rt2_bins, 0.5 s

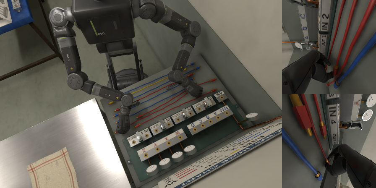R 550 -43 12, 24 -68 -69, 95 32 1, 1, tips 14 36 122, 16 60 124, 7 44 68, -9 40 60, -21 39 54. L 363 504 12, -23 68 -69, -95 -32 0, 11, tips 15 -29 124, 15 -66 126, 6 -43 74, -10 -40 66, -21 -39 59. Base. Camera 759 140 1076, -38 -1 -93, 13 99 -7

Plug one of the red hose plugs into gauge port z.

0 125 136 128 128 128 128 240 128 118 131 126 138 131 128 128 127 127 129 127 128 129 127 128 128 128 128 128 128 218 129 129 128 128 128 128 128 128 128 128 128 128 128 128 128 128 128 128
